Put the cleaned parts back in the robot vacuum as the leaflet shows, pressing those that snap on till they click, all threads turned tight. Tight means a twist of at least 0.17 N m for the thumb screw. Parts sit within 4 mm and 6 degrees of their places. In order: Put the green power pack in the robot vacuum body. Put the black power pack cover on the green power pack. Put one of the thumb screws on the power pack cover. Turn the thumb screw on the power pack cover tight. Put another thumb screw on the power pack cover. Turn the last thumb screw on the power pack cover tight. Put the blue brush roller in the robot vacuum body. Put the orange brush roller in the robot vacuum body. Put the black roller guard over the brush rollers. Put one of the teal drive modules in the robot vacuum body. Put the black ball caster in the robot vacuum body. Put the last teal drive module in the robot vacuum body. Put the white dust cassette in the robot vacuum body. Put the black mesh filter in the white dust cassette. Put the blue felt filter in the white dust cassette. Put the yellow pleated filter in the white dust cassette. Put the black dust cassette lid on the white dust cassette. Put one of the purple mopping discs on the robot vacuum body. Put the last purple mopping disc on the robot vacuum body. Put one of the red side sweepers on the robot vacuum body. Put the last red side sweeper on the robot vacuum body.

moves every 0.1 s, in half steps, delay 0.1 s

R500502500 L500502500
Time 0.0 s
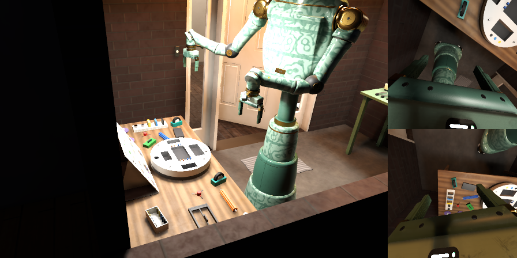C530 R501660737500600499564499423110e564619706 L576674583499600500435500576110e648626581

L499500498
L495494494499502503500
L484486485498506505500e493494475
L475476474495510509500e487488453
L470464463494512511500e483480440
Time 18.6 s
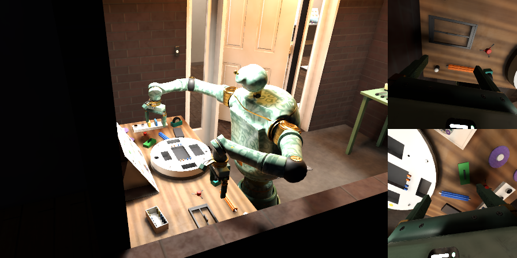C530 R448719647499600499410500544110e502672696 L529717496499600499470500595110e590662457

B513504489
B511503491
B509502494
B506501496
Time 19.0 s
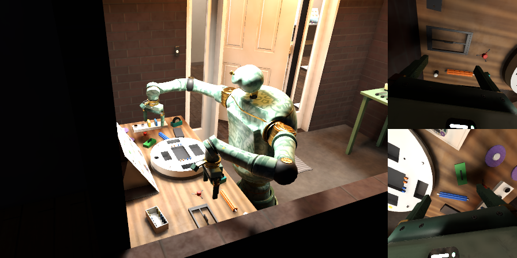C530 R446719648499600499412500547110e501672695 L522717495499600499472500596110e583662455

hold
hold
hold
hold
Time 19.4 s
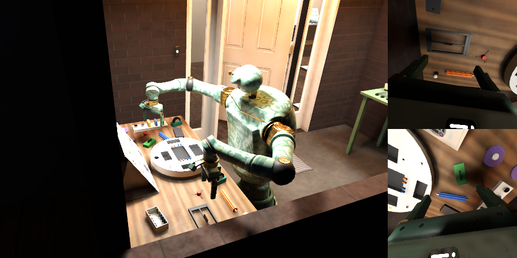C530 R445719648499600499412500547110e500672695 L522717495499600499473500596110e582662454

hold
R493524503500500500460
R482548508500500500460
R471570514500500500460
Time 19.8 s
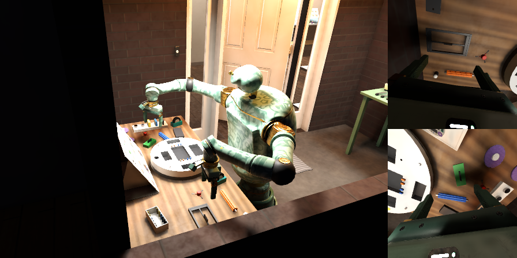C530 R443724649500600499412500547070e500674695 L522717495499600499473500596110e582662454

R467584515500500500460
R471582514
R476572511
R487554506501500502500
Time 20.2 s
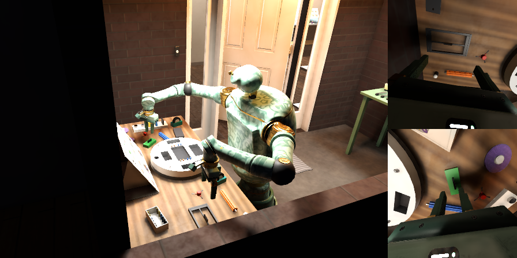C530 R437741651500600499412501547030e497679691 L522717495499600499473500596110e582662454

R495540503
R498522501
R502508499500500500500
hold
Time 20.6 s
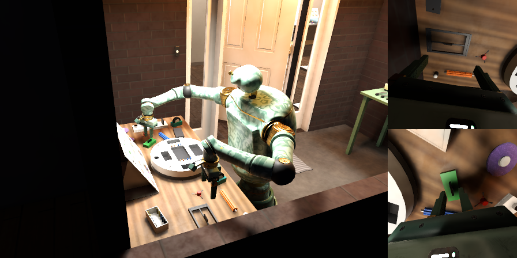C530 R436746652500600500412500547030e497682690 L522717495499600499473500596110e582662454

hold
hold
R501502502
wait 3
R505514502
R509528505
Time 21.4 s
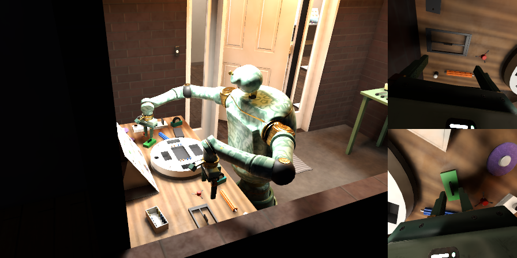C530 R436746652500600500412500547030e497682690 L522717495499600499473500596110e582662454

R506534504
R503534501
R500528500
R500522500
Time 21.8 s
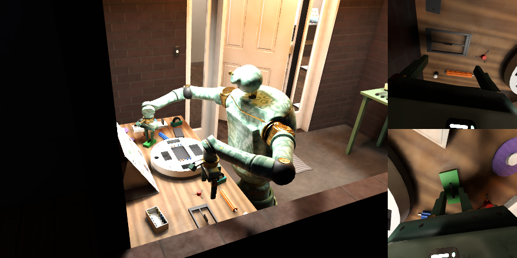C530 R437753652500600500412500547030e498684690 L522717495499600499473500596110e582662454

hold
hold
R503502501
hold
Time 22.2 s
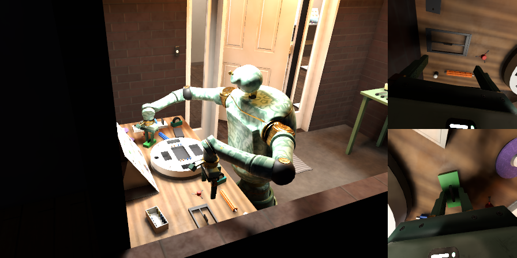C530 R437755652500600500412500547030e498685690 L522717495499600499473500596110e582662454

R501502502500500500470
hold
hold
hold
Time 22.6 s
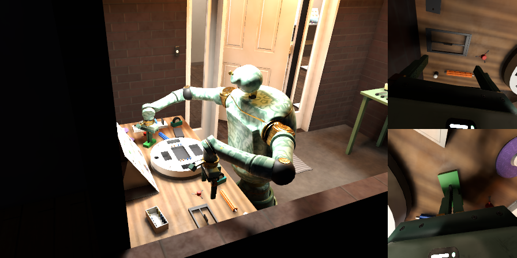C530 R437755652500600500412500547005e498685690 L522717495499600499473500596110e582662454

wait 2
R502488499
R502472499
R500456500500494500500
R501444497500488500500
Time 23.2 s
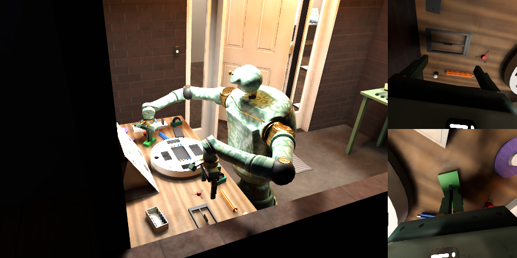C530 R437751652500600500412500547005e498683691 L521717495499600499473501596110e582662454

R502430495500478500500
R507420488500472500500
R521420464500470500500
R535430437502468499500
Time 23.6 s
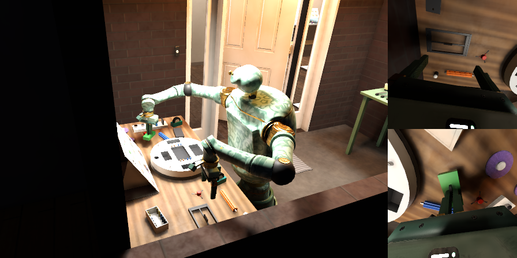C530 R438735650500600500405500531005e498677692 L521717495499600499473501596110e582662454

R546454414502468499500
R554476398500468500500
R556490394499468498500
R556494394499468498500
